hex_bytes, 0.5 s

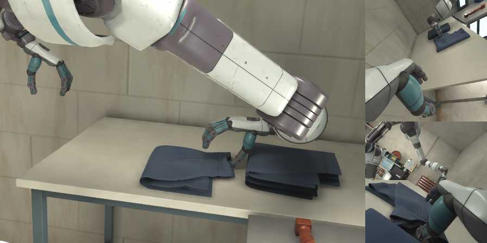R 143 447 1266, -55 83 4, -83 -56 6, 83, tips 21 5 153, 30 109 154, 6 108 154. L -444 323 1466, -1 100 0, -99 -1 -16, 75, tips 21 -10 153, 30 -105 155, 6 -105 154. Base. Camera 500, 2 27 96, 100 -6 0

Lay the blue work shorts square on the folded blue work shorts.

8037E57C08E080C80551E80180E8008008008008008008008008008008008008005FB800800800800800800800800800800800800
